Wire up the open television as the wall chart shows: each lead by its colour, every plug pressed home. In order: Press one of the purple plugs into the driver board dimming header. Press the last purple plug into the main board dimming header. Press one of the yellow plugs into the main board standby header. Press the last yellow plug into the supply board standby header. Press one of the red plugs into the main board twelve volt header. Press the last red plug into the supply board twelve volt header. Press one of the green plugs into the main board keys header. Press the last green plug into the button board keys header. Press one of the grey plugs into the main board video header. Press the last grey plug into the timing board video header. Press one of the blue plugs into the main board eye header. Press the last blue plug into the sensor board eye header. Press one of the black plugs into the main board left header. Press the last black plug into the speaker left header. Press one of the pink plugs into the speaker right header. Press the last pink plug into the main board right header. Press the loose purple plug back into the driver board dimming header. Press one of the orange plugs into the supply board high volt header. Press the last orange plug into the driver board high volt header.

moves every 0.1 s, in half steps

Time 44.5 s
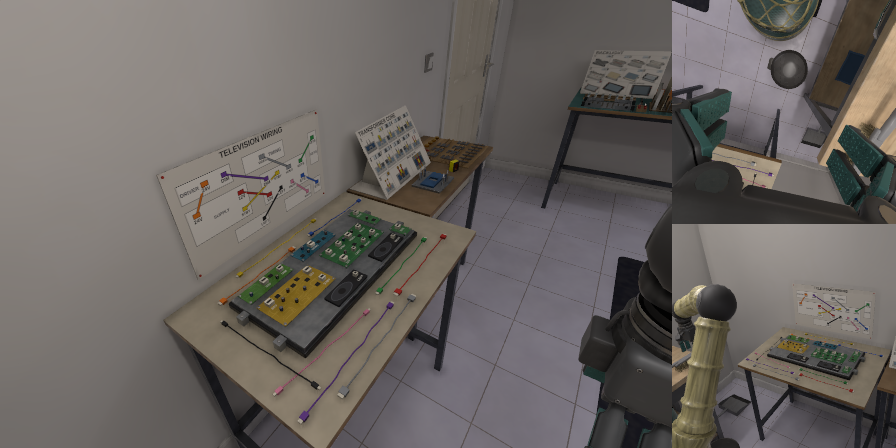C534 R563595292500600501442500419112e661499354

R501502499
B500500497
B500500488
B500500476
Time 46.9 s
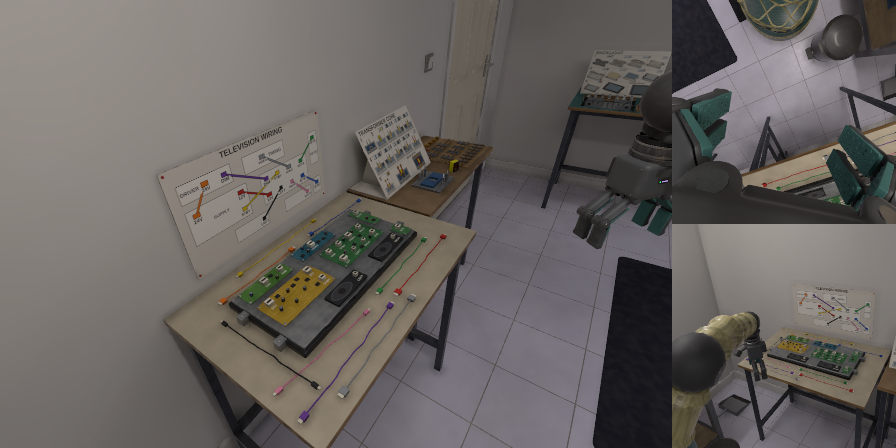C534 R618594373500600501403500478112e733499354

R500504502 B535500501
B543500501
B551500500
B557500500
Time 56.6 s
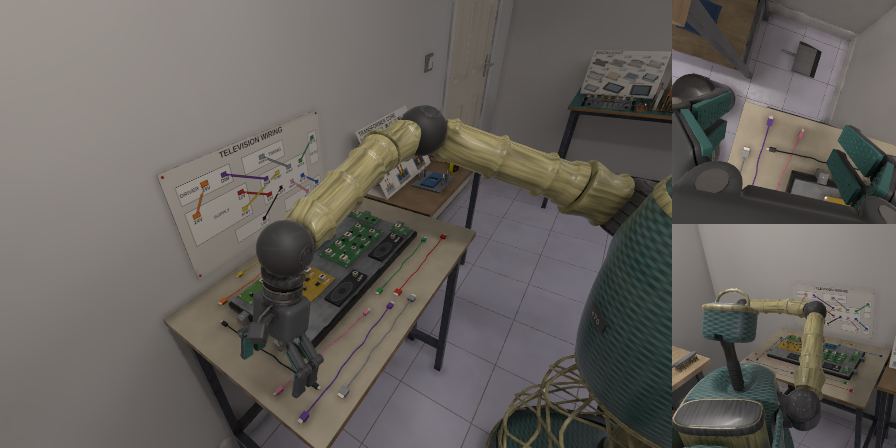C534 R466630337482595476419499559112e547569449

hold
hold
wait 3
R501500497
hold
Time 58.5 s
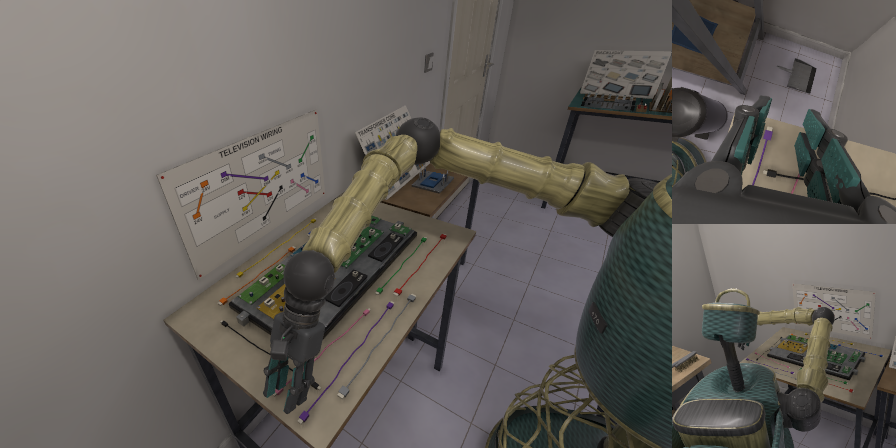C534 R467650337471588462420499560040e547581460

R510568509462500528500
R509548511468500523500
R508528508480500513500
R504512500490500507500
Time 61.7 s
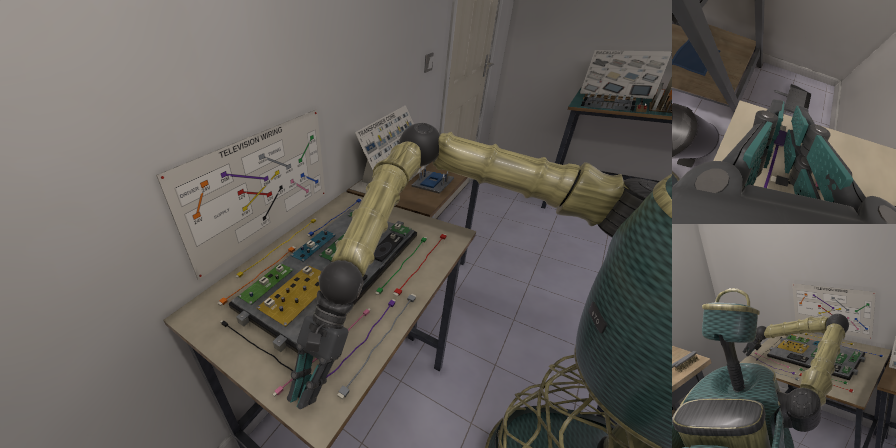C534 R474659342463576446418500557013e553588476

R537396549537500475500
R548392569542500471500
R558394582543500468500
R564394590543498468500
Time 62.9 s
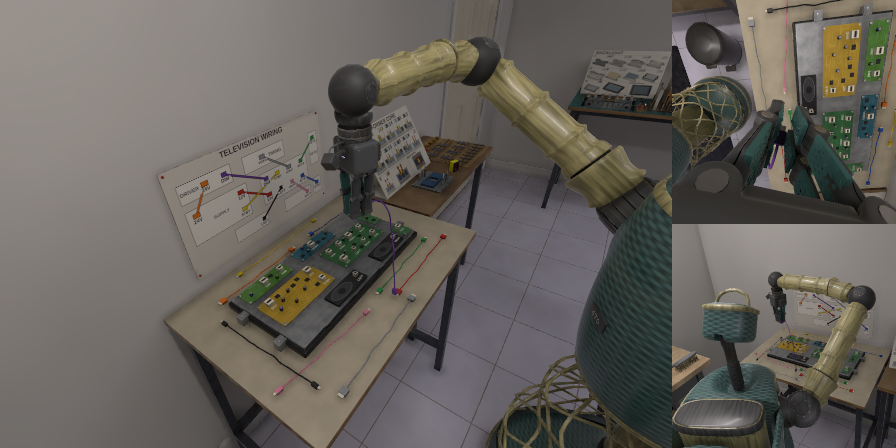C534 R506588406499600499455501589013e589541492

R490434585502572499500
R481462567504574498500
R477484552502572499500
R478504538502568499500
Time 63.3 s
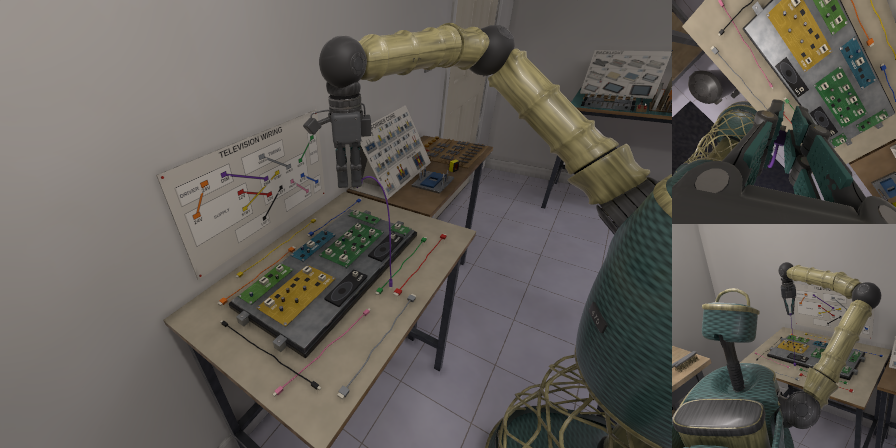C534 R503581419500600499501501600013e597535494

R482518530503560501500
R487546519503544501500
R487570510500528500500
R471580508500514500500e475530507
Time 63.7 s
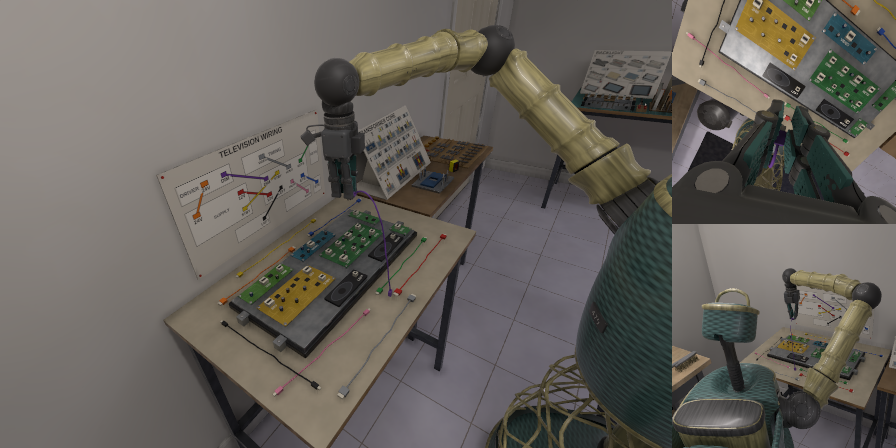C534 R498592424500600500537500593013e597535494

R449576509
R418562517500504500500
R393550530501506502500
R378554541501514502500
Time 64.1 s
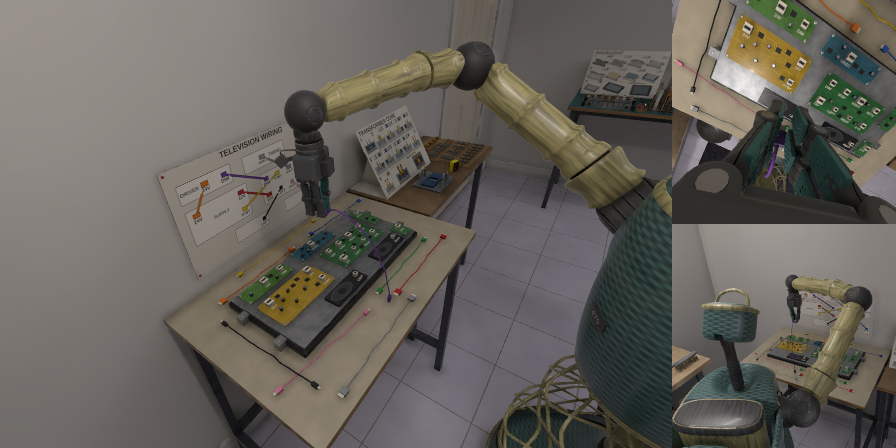C534 R479605429501600500541500591013e585543490

R371570550501522502500
R377596552501526502500
R389620547502526504500
R421632533502518504500
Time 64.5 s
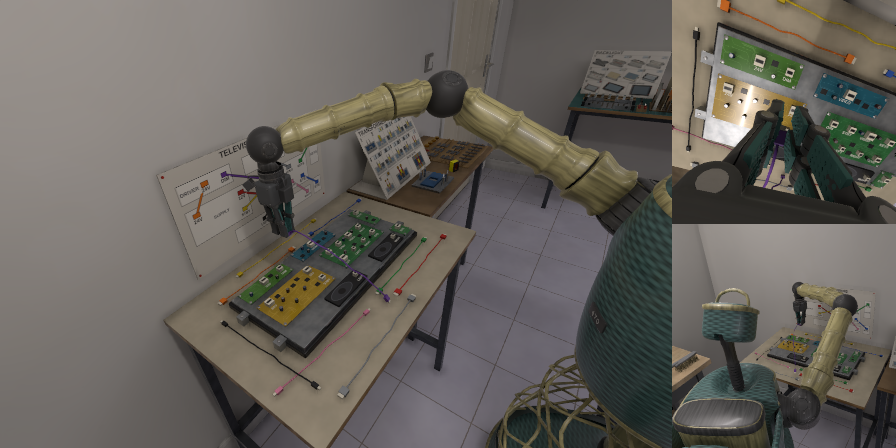C534 R453628439501600499557500582013e567557480

R450630520502512504507
R478608510
R495584502
R502556499
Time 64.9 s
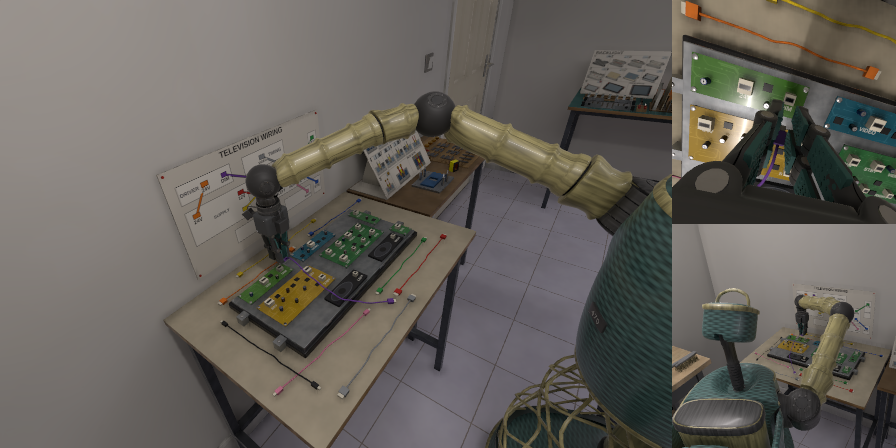C534 R449650441500600500560500580013e561569479

R501534497
R499514498
hold
R503498501
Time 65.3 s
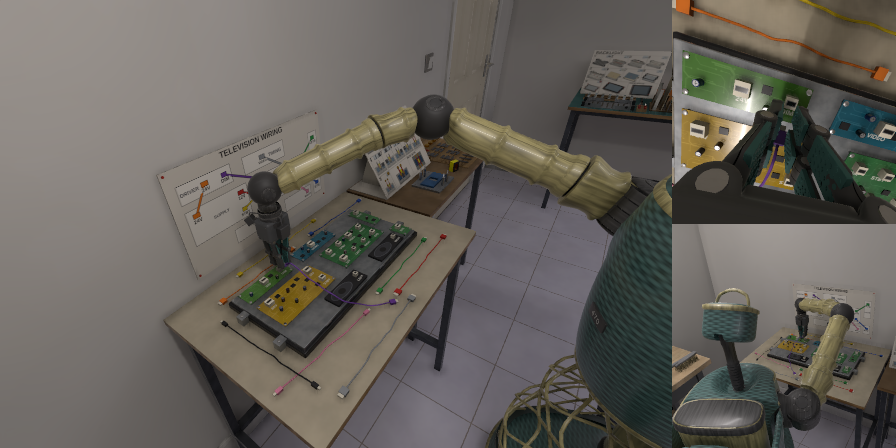C534 R448653441500600500560500580013e560571479

hold
hold
R497510503
R493520510
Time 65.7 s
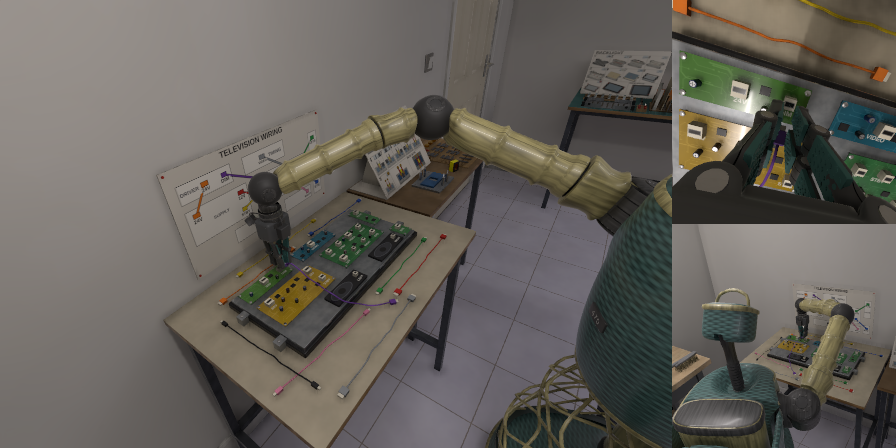C534 R448654442500600500560500580013e560571480

R492526512
R492524512
R494516507
R495508504
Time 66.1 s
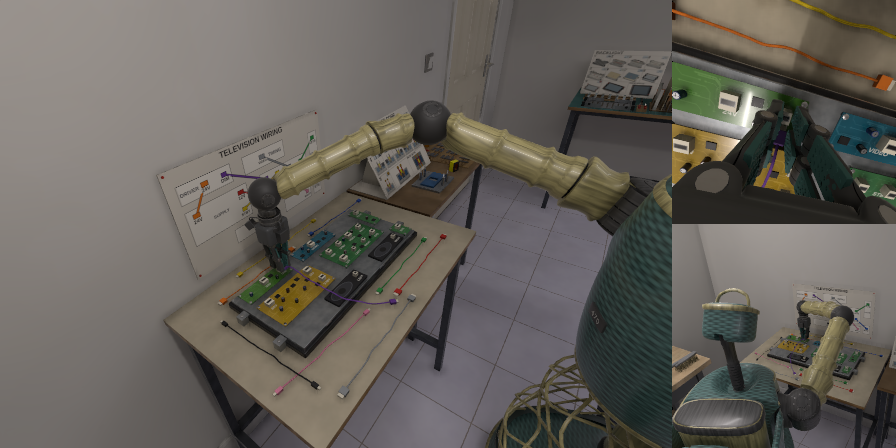C534 R447659444500600500560500580013e559575480

R493502505
R490496507
R490492507
R490490507
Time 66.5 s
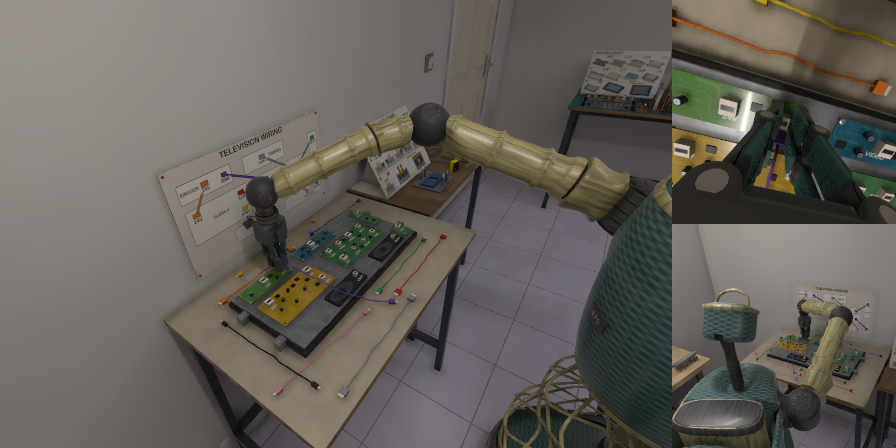C534 R445658445500600500560500580014e558576479

R492494506
R492496506
hold
hold
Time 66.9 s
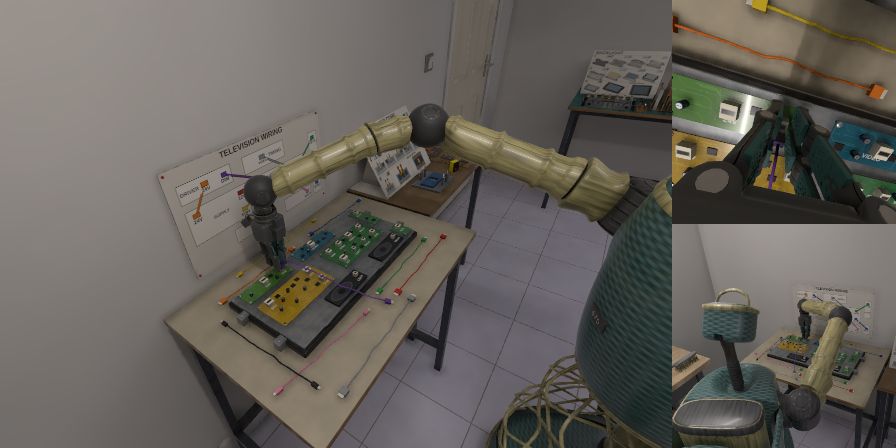C534 R444658446500600500560500580014e557576478

hold
hold
R495500504
R493498505501500502490
R495490504
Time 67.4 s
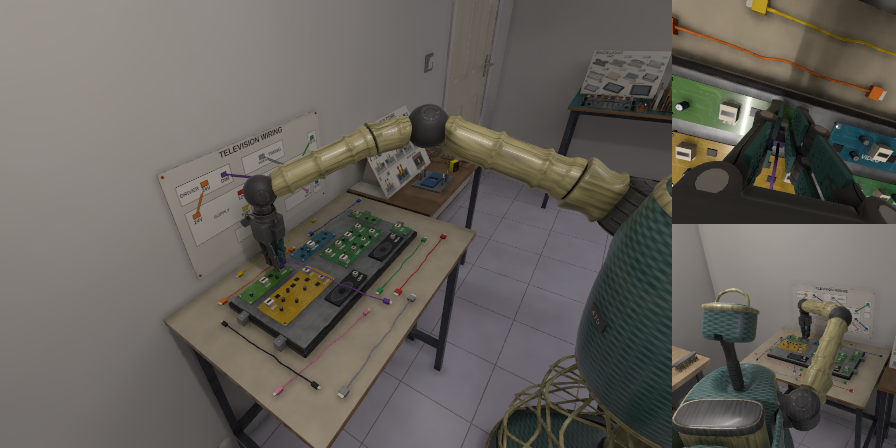C534 R443657447500600500560500580014e557576478

R496480502
R493480505
R492490506
R492502506
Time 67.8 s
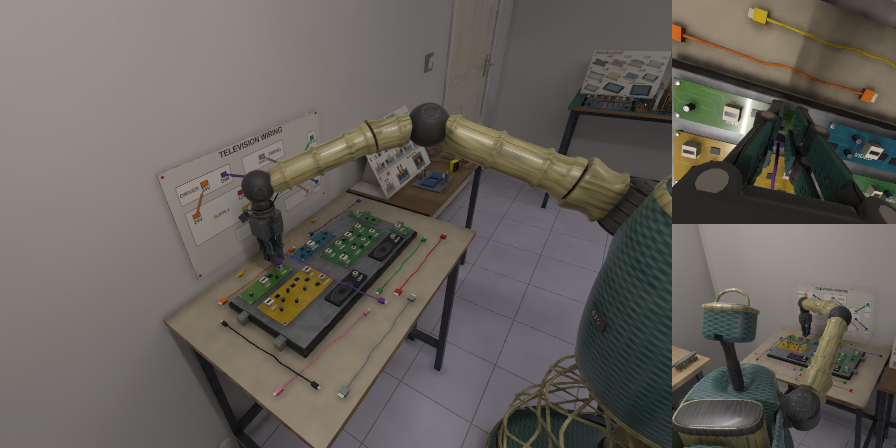C534 R442655448499600500560500580013e557575477

R495504504
hold
hold
R499498498
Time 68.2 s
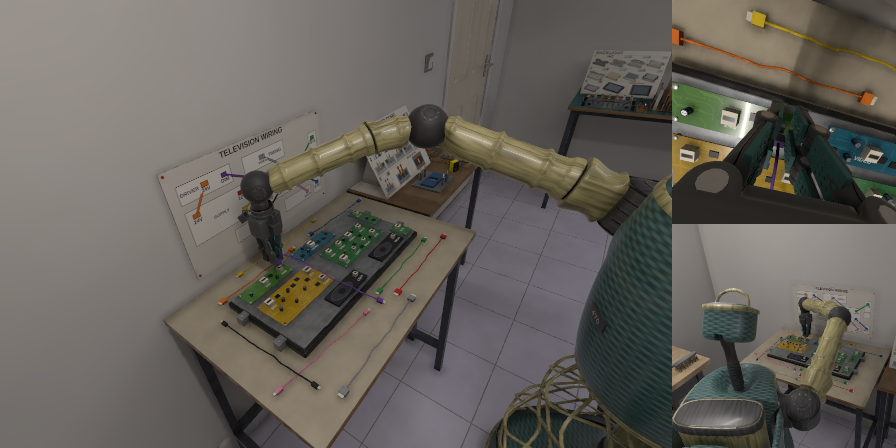C534 R441655448499600500560500580013e557576477

hold
hold
R498508496503500497500
R498516496505500496500
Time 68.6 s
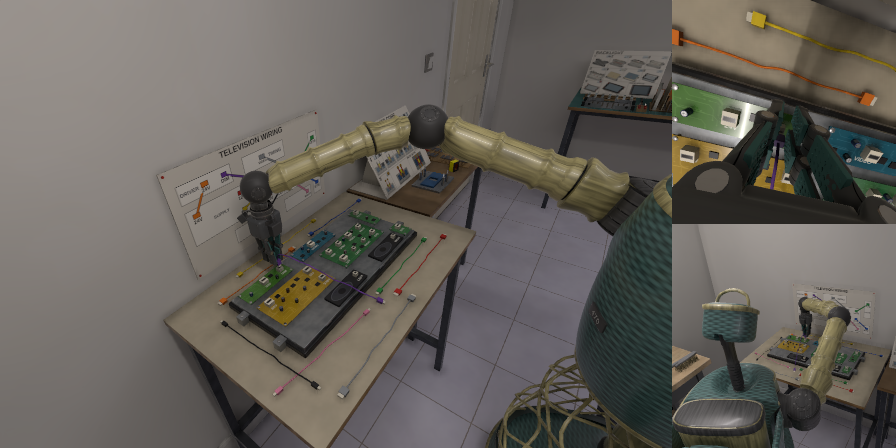C534 R441656448500600501560499580013e556577476

R499522498499500503500
R503524501492500508500
R502524499495500504500
R500522496503498497500
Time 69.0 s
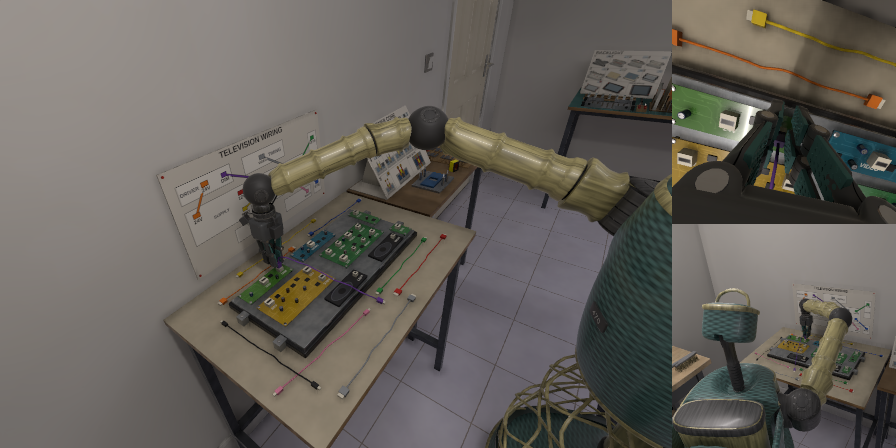C534 R441658448498600498560503580013e557578478

hold
R501516497
R501516497
hold
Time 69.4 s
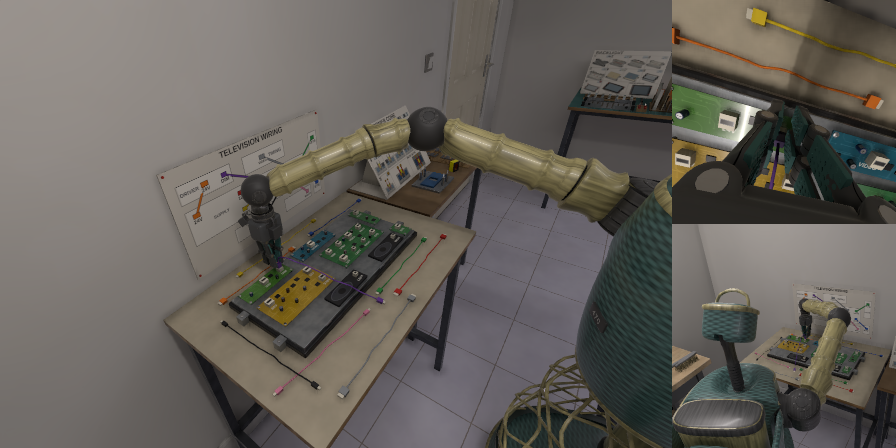C534 R441658448500600499559501580013e556578477

hold
R501508497
R501500497
R501498497
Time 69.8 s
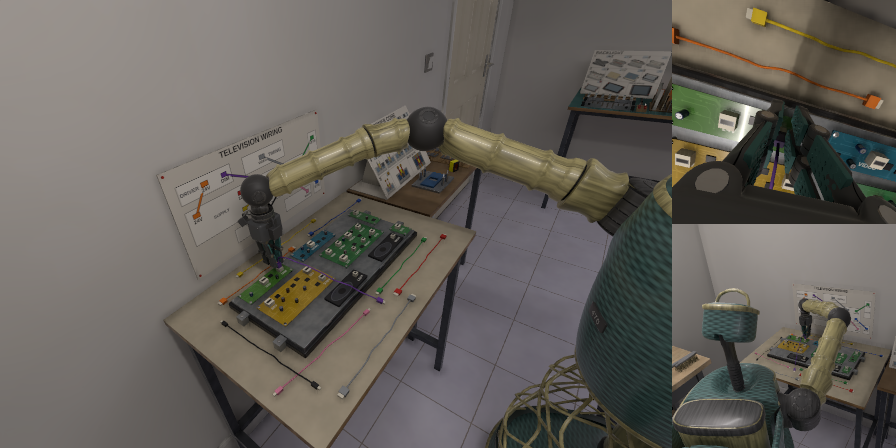C534 R441658448500600500559500581013e556578477

hold
R501498497500502500500
hold
hold
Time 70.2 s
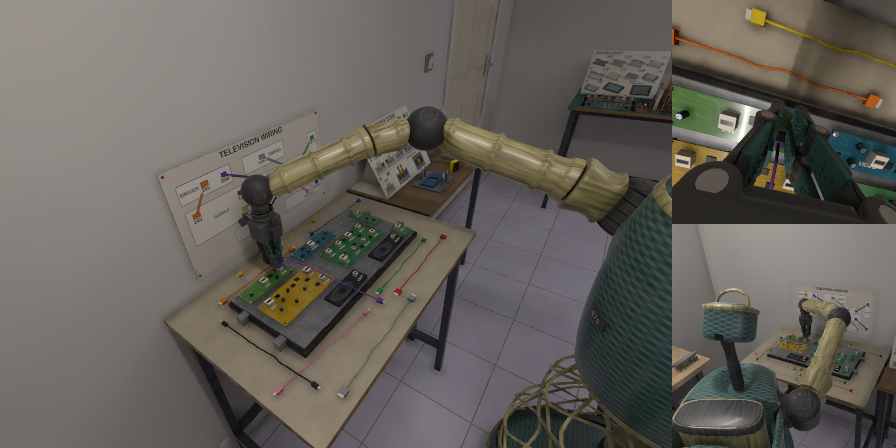C534 R441658448499600500560500580013e556577477

R499498498500500500510
hold
hold
hold
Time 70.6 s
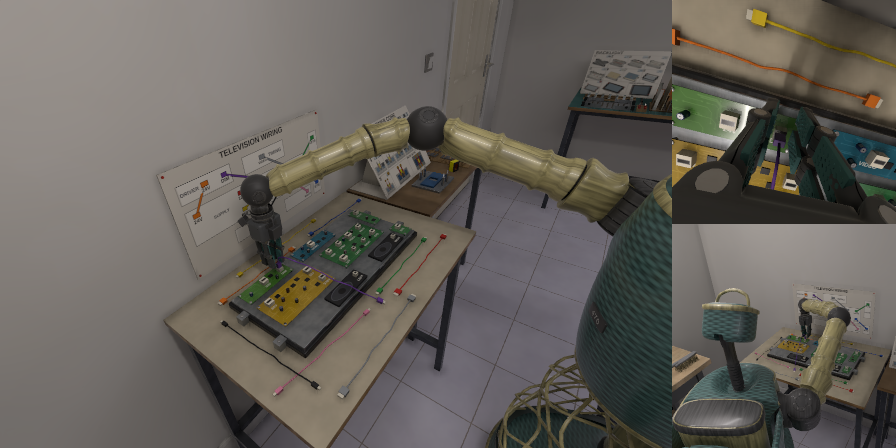C534 R441658448499600500560500580023e556577476

R502496499
R502482499
R502462499500498500517
R504430494500486500500
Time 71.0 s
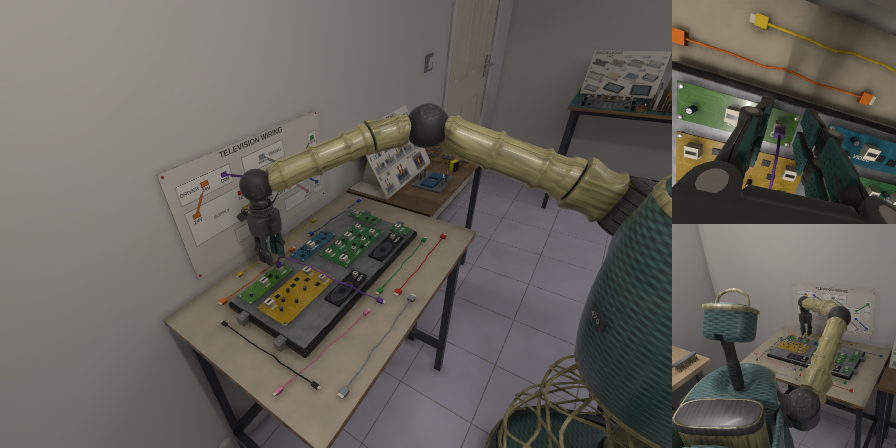C534 R441654448499600500559500580035e557576477

R510408489500468500500
R521412478500444500500
R532434468499426498500
R543466464499414498500
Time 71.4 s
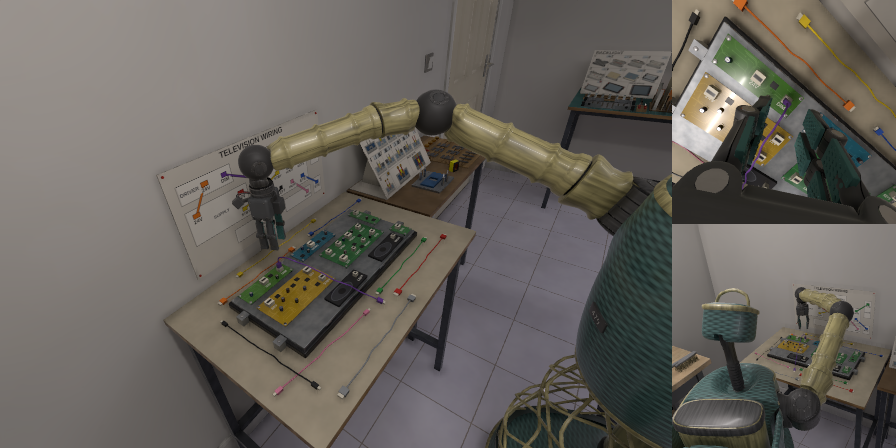C534 R447635442499600500516500599040e561568478

R550488460499408498500
R558498459499406498500
R563498459497406499500
R566498460497404499500
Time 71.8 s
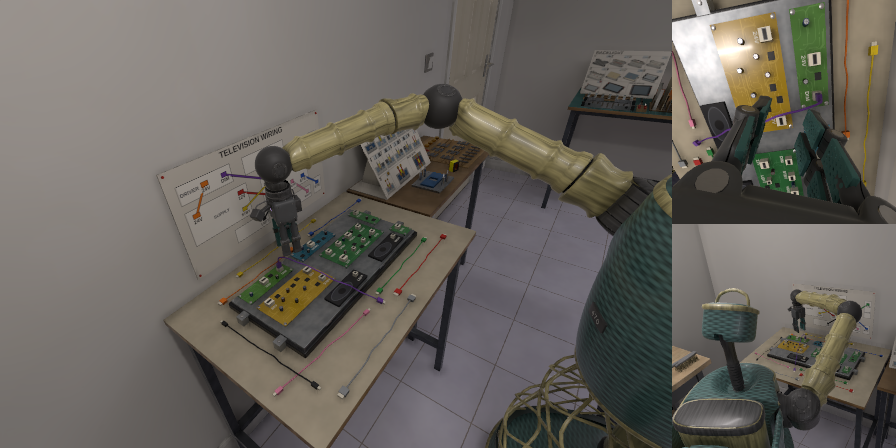C534 R460634433499600500446500584040e567566486

R568500461499406498500
R572500464499406498500
R575500467499406498500
R577500471497406499500
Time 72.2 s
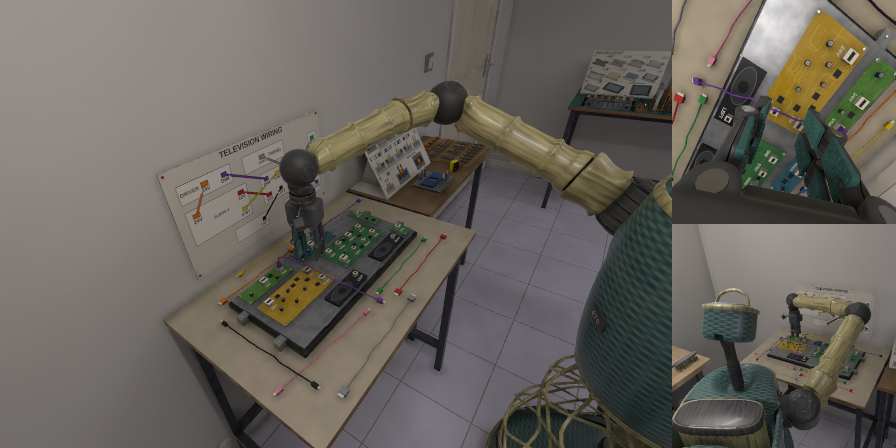C534 R476634426499600500404499528040e573566494

R576500475497406499500
R576500480499406498500
R576500480499406498500
R576502484499406498500e530522537
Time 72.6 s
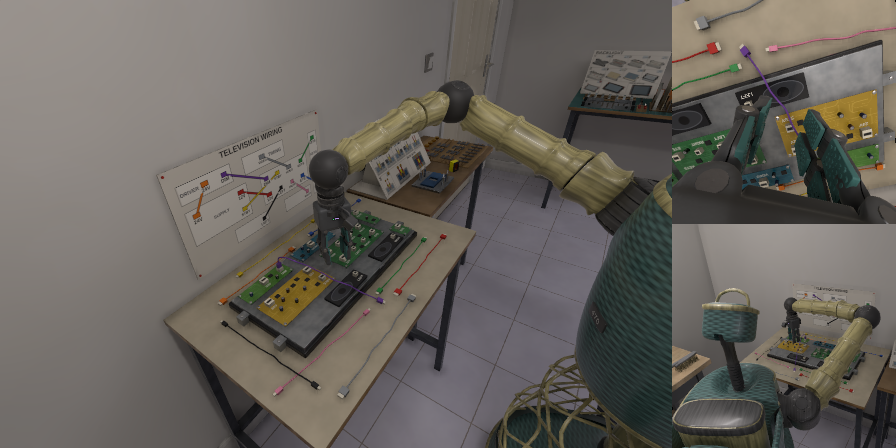C534 R493634421499600500410499457040e581568503

R574502489499406498500
R571502493498404496500
R568500492498406496500
R562500492496416491500
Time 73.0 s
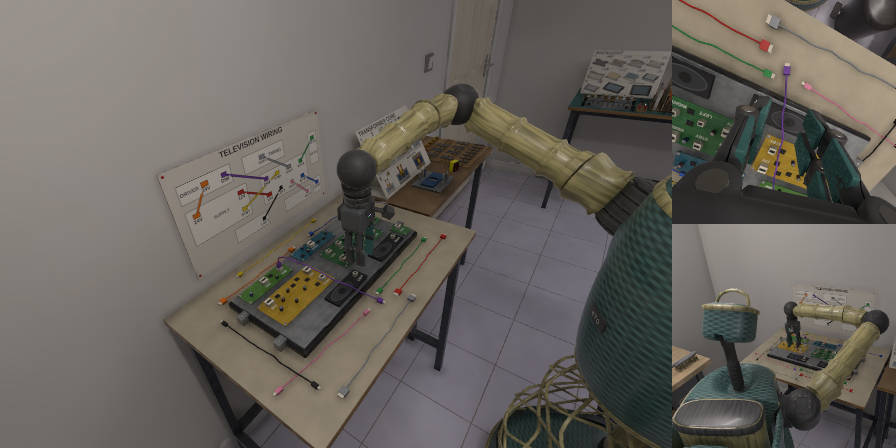C534 R508634420500600499460500408040e587572510

R558502492494430481500
R552516488492454466500
R547532484492476451500e461534482
R537558484492490442500e446550471
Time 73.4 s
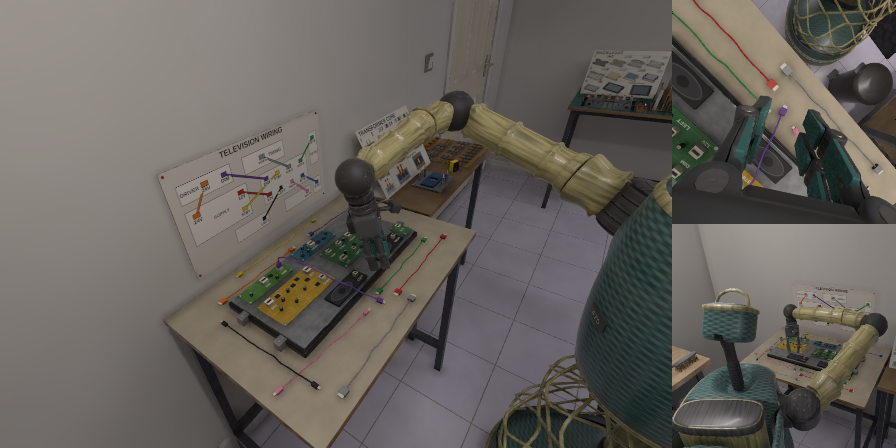C534 R519639417528596497490500401040e585577510

R525580487493498440500e439560466
R513584490496500441500e437564460
R503574492496500445500e441566460
R498554496495500459500
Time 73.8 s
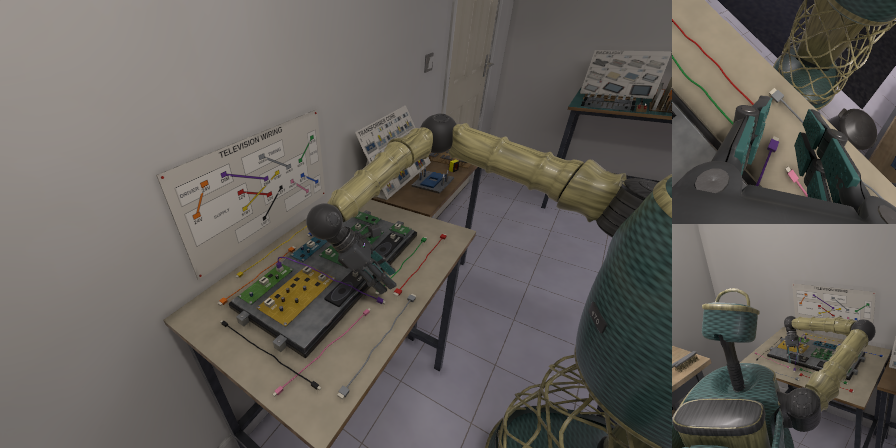C534 R521656416565576493490500400040e572591502

R496534500498502475500
R497516499500500489500
hold
R501498497502500499500
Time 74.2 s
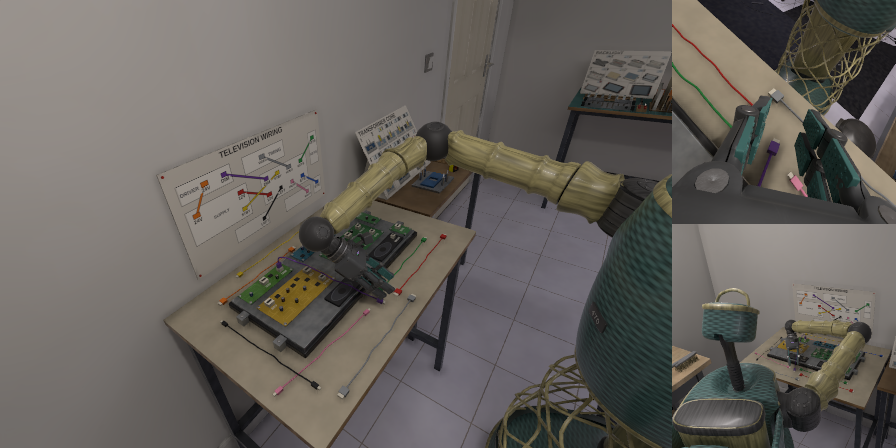C534 R521659416570571493490500400040e568596499

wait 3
R500500500
hold
hold
R500500500
hold
hold
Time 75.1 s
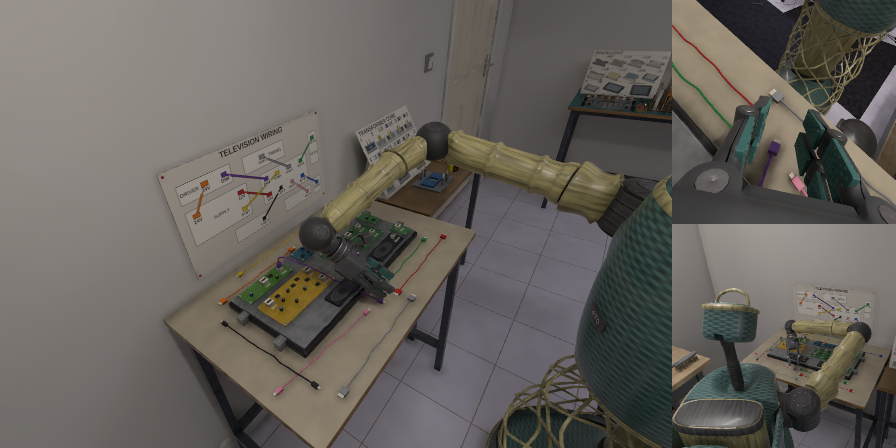C534 R521659416571570493490500400040e568595499

R502502499500504511487
R502506499503508523500
R504508500505514537500
R503512497507518545500
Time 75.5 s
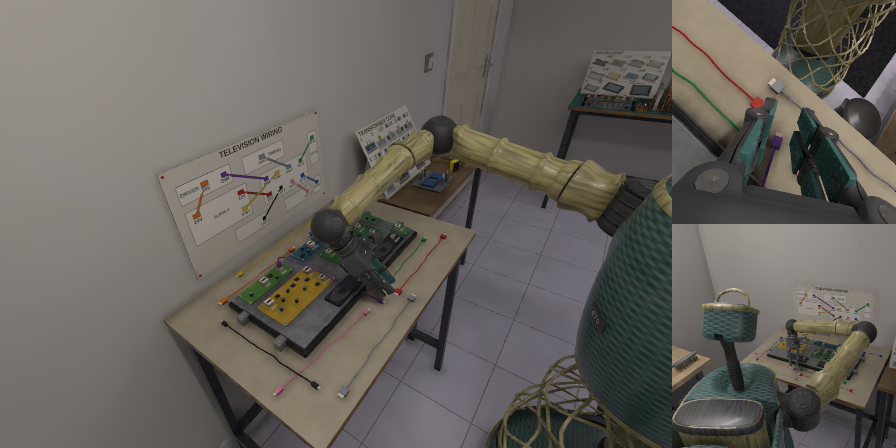C534 R521661416554584490482500402027e573593504

R503514497508518542500
R501514497507514536500
R502518499507510525500
R500522500504506514500
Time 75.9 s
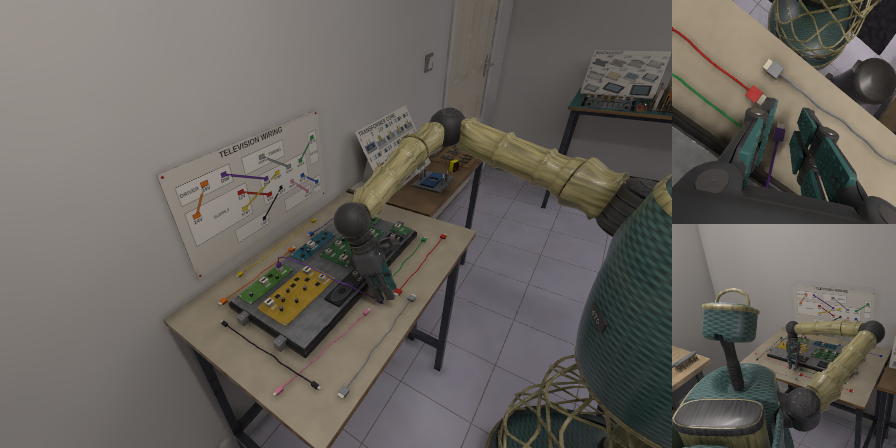C534 R522664415532594491473500404027e580589510

R500526500
R500526500
R502514499
R501502497501500502500
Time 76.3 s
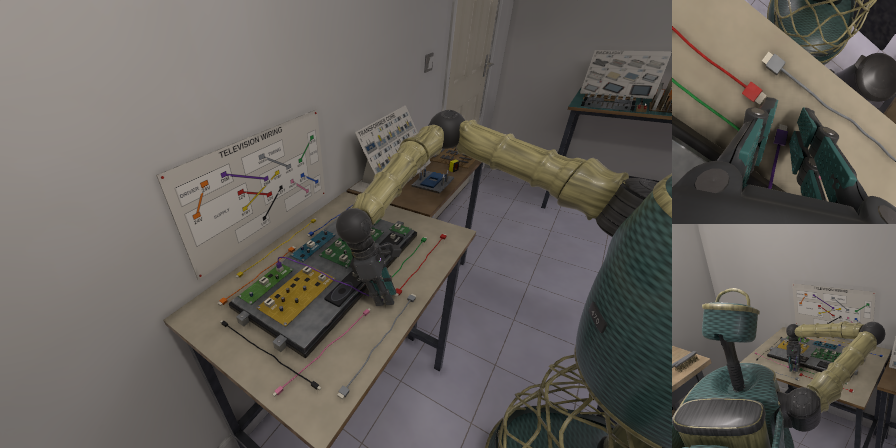C534 R522669415531594491473500404027e581591510

hold
R500500500
R500500500
R501500497
R501500497500498500483
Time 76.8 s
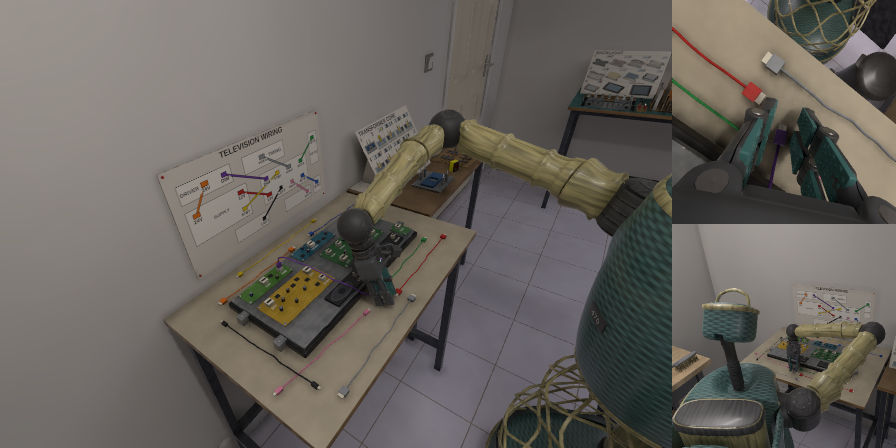C534 R522669415531595491473500404027e581591510

hold
hold
hold
R500496500
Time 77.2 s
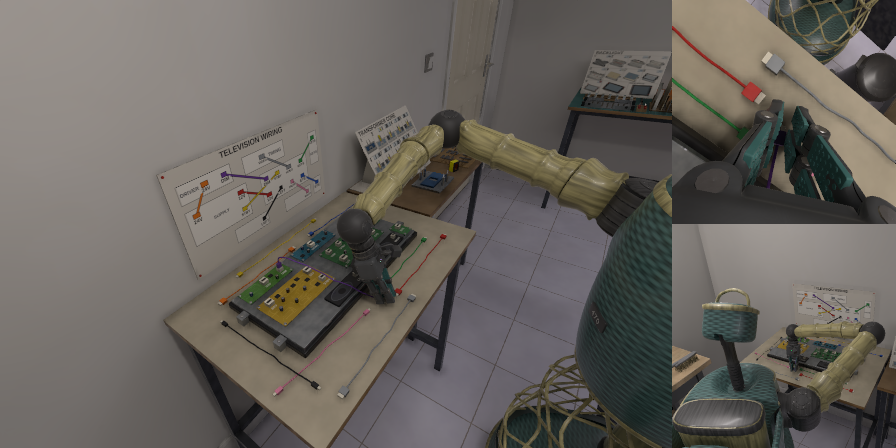C534 R522669415531595492473500404013e580591510

R497482503
R491464510501502502490
R476432526502506510500
R461406546505512515500
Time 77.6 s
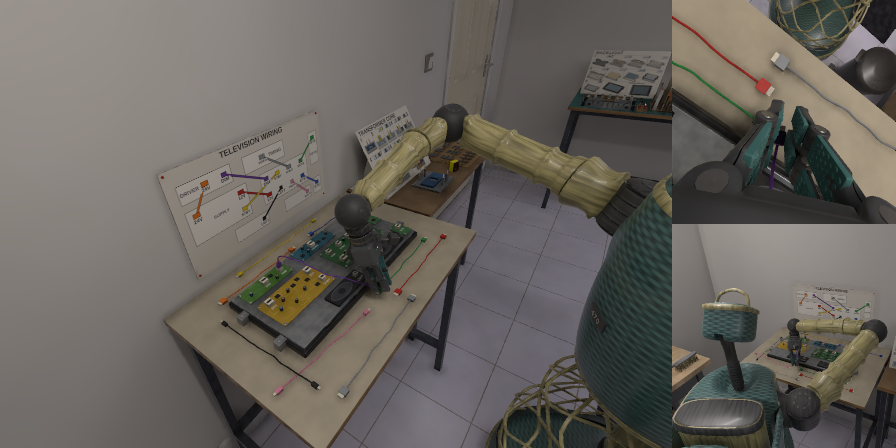C534 R518658420526596492470500405013e583587512

R445394568507516521500
R429396582510516524500
R418414591513518525500
R415440599512520523500e525482511
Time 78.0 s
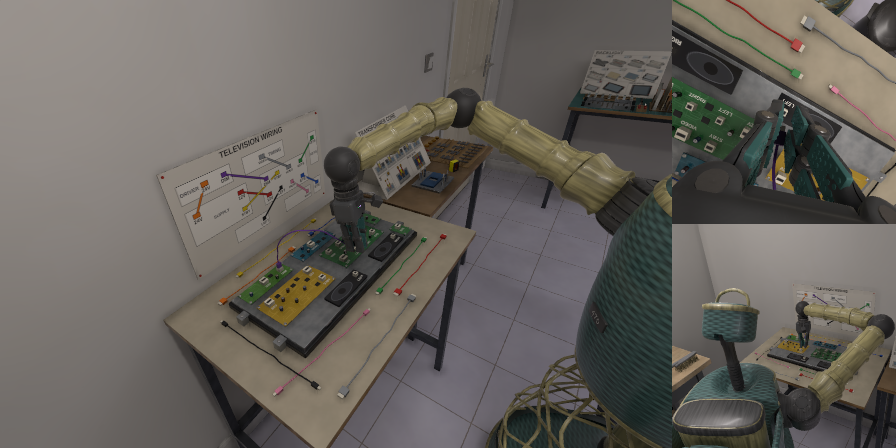C534 R502637438508600496458500409013e591577515

R414474601510518517500
R413506600507518512500
R418536591506518508500
R428554580504518505507
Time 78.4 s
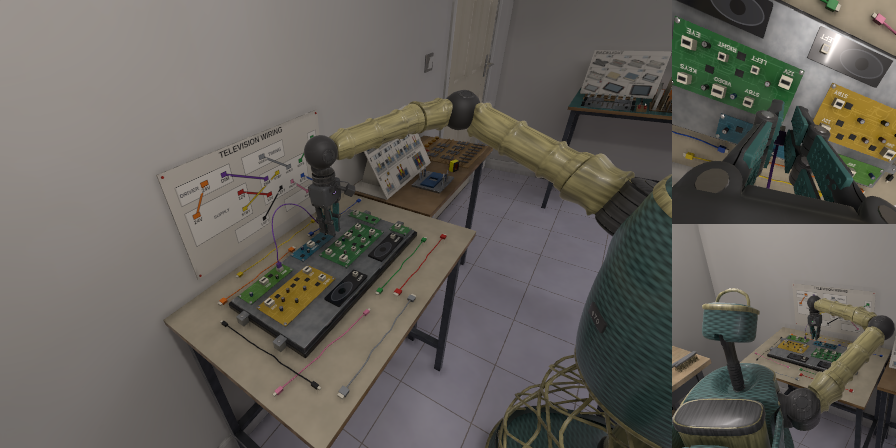C534 R484639459501600499446500416013e591578515

R446566561503514501500
R461570541503510501500
R481554521
R494534507501502502500
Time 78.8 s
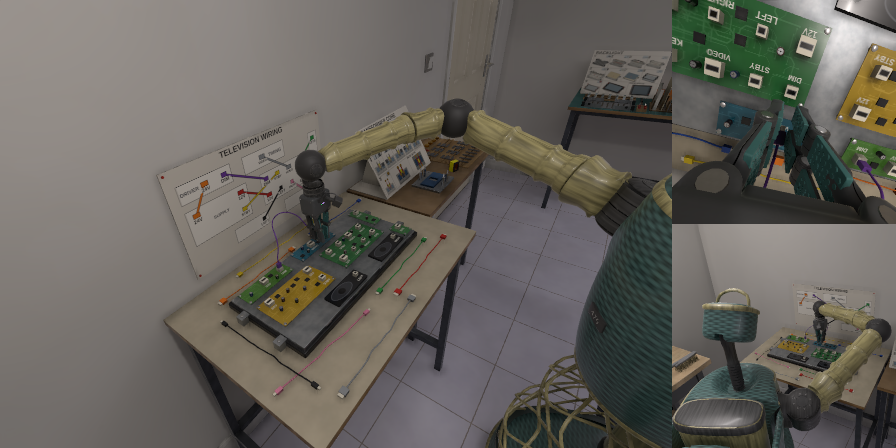C534 R477651467501600500440500420013e587584514

R500516500
R498506496
hold
hold
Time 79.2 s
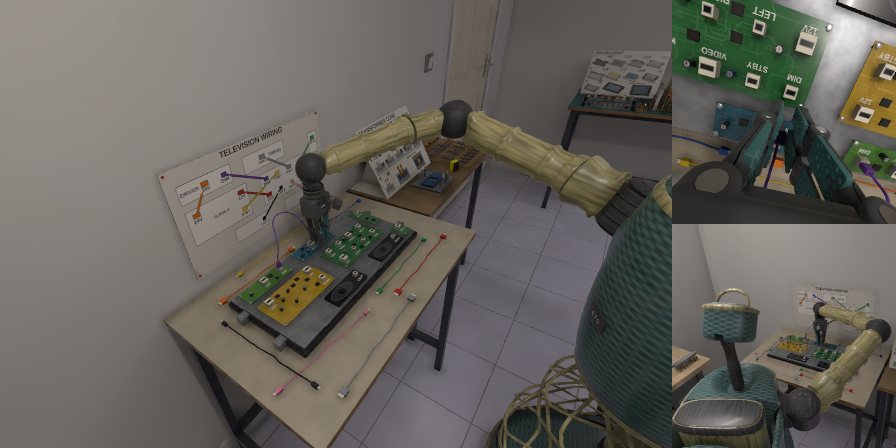C534 R476653467500600500440500420013e587585514

R502500499
R503502497
R510510493
R519518487
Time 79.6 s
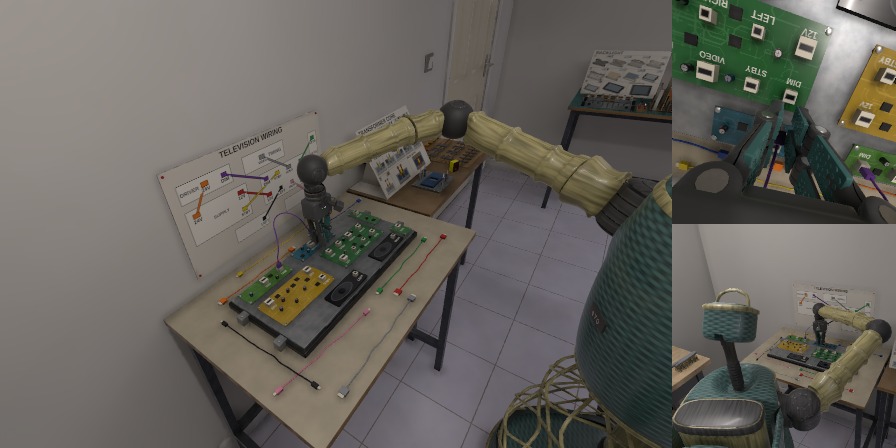C534 R478654466500600500440500420013e587585514

R523522483
R522522481
R516516486
R509510492
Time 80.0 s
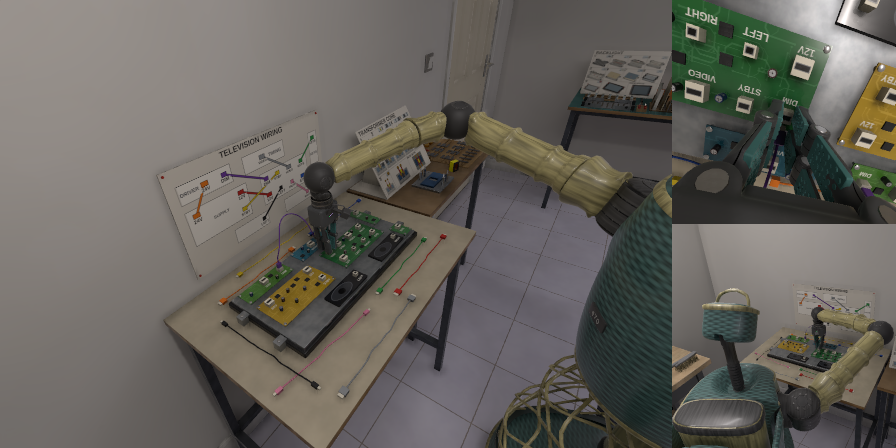C534 R482659463500600500440500420013e589586516

R509502492
R509494492
R509490492
R509490491
